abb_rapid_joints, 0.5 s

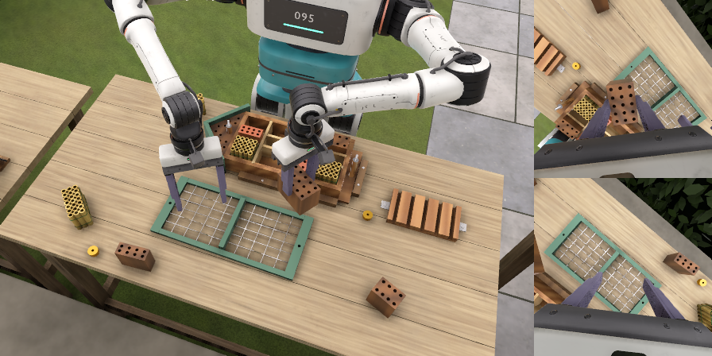R joints 115 24 -124 84 -68 59 20, 571 -114 127, 19 12 -97, 52 -86 -1, 94. L joints 108 26 -101 93 105 -86 -62, 472 96 166, 1 1 -100, 80 -60 1, 55. Torso joints 390. Base. Camera 1034 201 1029, -53 -17 -83, -32 95 1
T_ROB_R: MoveAbsJ [114.7,23.7,-123.7,83.7,-67.9,58.8,19.6], vmax, fine, tool0;
T_ROB_R: g_MoveTo 94.3;
T_ROB_L: MoveAbsJ [108.1,25.5,-101.4,92.8,105.2,-86.1,-61.6], vmax, fine, tool0;
T_ROB_L: g_MoveTo 55.5;
Set_torso [390.3];
Set_base [0.0,0.0,0.0];

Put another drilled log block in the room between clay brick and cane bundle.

T_ROB_R: MoveAbsJ [105.7,18.5,-123.5,50.8,-64.4,64.1,15.8], vmax, fine, tool0;
T_ROB_L: MoveAbsJ [112.1,16.1,-101.0,106.7,109.4,-79.9,-9.3], vmax, fine, tool0;
T_ROB_L: g_MoveTo 44.5;
Set_torso [389.4];
